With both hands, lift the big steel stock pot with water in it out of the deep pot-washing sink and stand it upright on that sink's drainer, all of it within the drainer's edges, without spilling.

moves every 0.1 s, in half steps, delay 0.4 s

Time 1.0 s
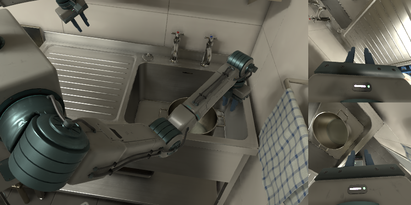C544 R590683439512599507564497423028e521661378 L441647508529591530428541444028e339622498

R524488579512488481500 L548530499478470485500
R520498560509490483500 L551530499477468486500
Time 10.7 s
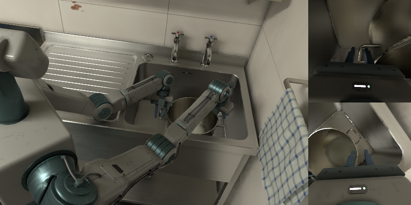C544 R599727467531592523573492432028e521694389 L529761491494593465599502489028e458711457

hold
hold
hold
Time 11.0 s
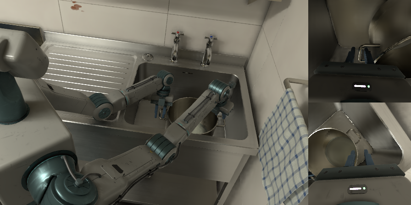C544 R599727467531592523573492432028e521694389 L529761491494593465599503489018e458711457

hold
L497498506503506497500
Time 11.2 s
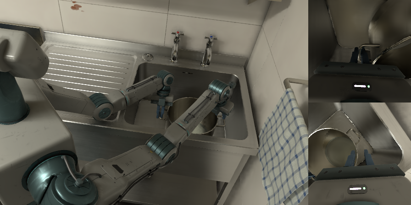C544 R599727467531592523573492432028e521694389 L529761491494593464599503490009e458711457

L497498514504510496500
L497498530509516492500
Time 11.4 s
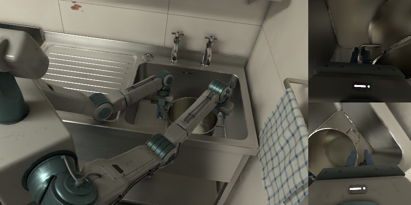C544 R599727467531592523573492432028e521694389 L529761491494593464600503490009e458711457

L498498542513522491500
L500498557516526488500
L503496562516530485500
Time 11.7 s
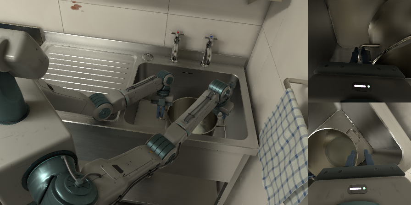C544 R599727467531592523573492432028e521694389 L529761491495594465599502489009e458711457

L507494567519532482500
R497496497 L510492567518534481500
